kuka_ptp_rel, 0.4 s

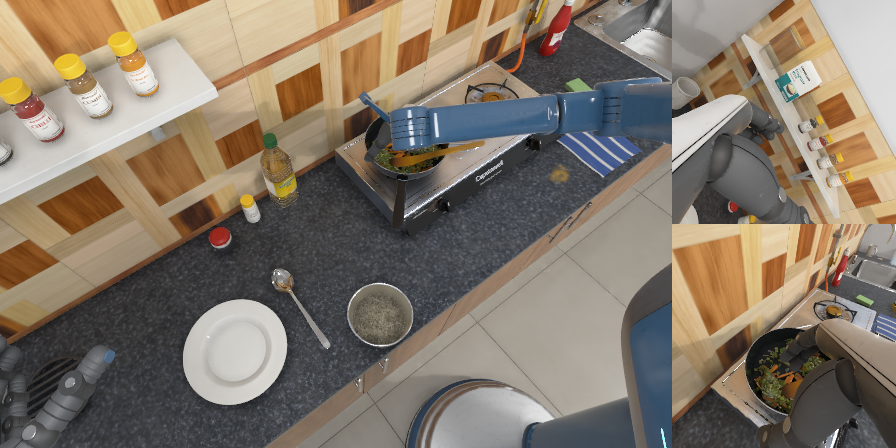R joints -13 48 0 115 8 -101 142, 519 -643 256, 43 -13 -89, -48 -87 -10, 103, tips 22 7 177, 34 134 178, 9 128 178, -14 57 94, -30 55 84. L joints 34 20 -12 100 73 -54 65, 829 66 676, 2 -100 0, -98 -2 19, 136, tips 21 15 175, 30 -148 177, 6 -149 178, -18 -150 173, -40 -147 146. Torso joints 742. Camera 471 118 1123, 13 -50 -86, -98 -17 -5

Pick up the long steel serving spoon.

R: PTP_REL {A1 10.87, A2 -6.95, A3 -10.13, A4 -1.74, A5 -4.14, A6 -6.89, A7 2.36}
R: GRIP(71.5)
R: SET_thumb({thumb_x 0.0, thumb_y 12.6, thumb_z -0.1})
R: SET_index({index_x 0.4, index_y -13.4, index_z -0.1})
R: SET_middle({middle_x -0.1, middle_y -14.8, middle_z 0.0})
L: PTP_REL {A1 -0.07, A2 0.00, A3 -0.02, A4 0.14, A5 -0.10, A6 0.03, A7 0.08}
